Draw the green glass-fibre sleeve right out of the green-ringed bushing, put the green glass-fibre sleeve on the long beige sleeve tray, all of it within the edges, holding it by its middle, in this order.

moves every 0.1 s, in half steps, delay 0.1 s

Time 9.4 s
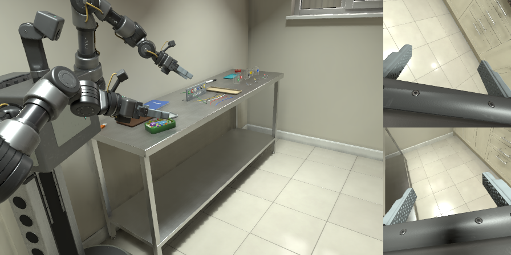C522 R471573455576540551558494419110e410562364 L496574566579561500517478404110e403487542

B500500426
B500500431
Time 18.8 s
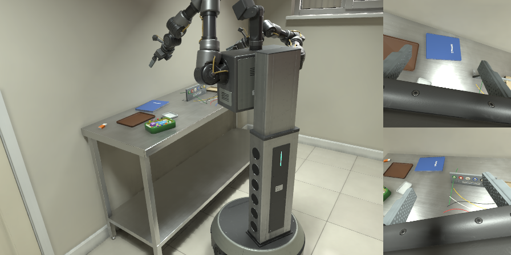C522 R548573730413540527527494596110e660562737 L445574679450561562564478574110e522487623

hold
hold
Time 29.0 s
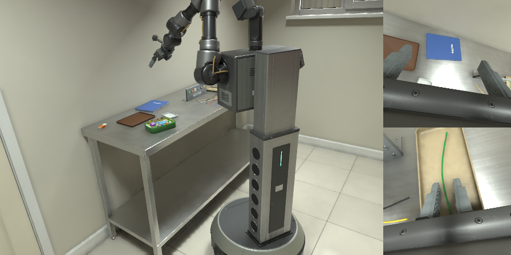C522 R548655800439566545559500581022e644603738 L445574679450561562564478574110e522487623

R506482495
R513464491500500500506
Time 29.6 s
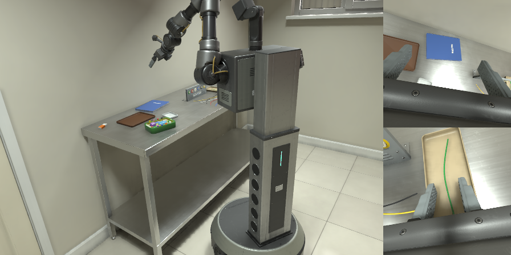C522 R552645797439565545559500580043e651598738 L445574679450561562564478574110e522487623

R557414459505500506500e575458485
R556416457505500506511
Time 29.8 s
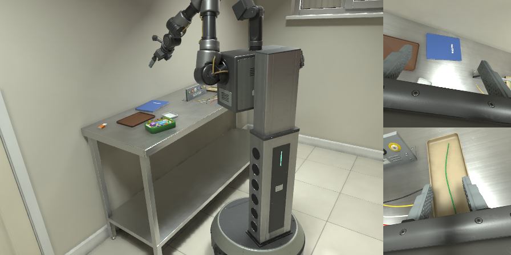C522 R557637793438563546560500580056e658595737 L445574679450561562564478574110e522487623

R552420460505500506500
R543436467505500506503
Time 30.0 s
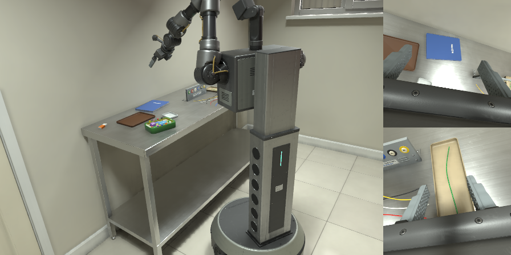C522 R563628789436561548560500580067e666591735 L445573679450561562564478574110e522486623

R531454478
R518476487
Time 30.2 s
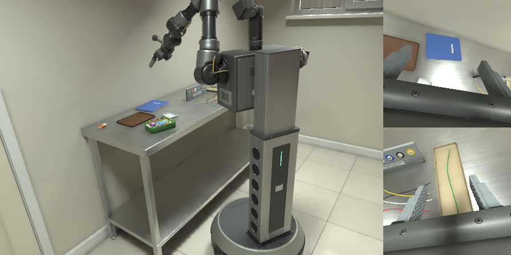C522 R568621786435558549560499580070e672588733 L445574679450561562564478574110e522486623

R506490495
hold
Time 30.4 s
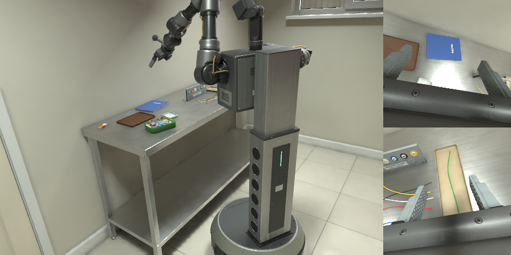C522 R570619784435558549560499580070e674587732 L445574679450561562564478574110e522486623

hold
hold
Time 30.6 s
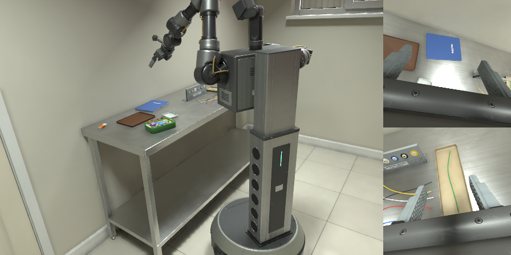C522 R570618784435558549560500580070e674587732 L445574679450561562564478574110e522486623

hold
hold
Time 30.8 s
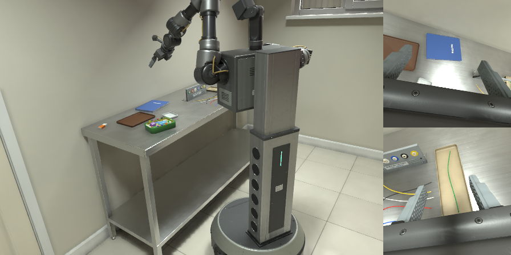C522 R570618784435558549560500580070e674587732 L445574679450561562564478574110e522486623

hold
hold
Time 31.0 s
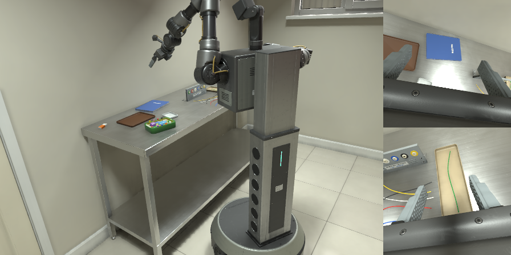C522 R570618784435558549560500580070e674587732 L445574679450561562564478574110e522486623

hold
hold
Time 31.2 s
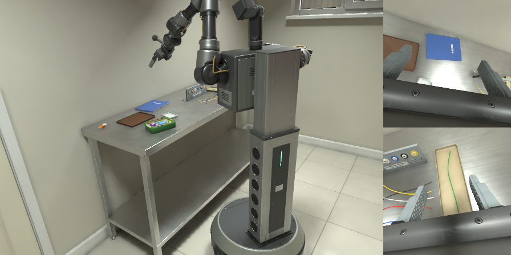C522 R570618784435558549560500580070e674587732 L445574679450561562564478574110e522486623

hold
hold
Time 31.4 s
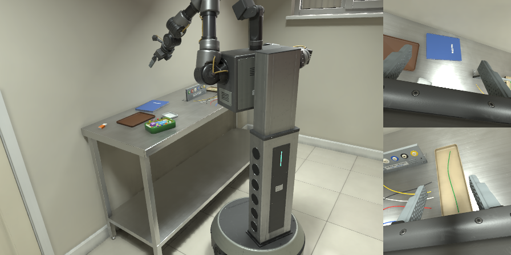C522 R570618784435558549560500580070e674587732 L445574679450561562564478574110e522486623

done
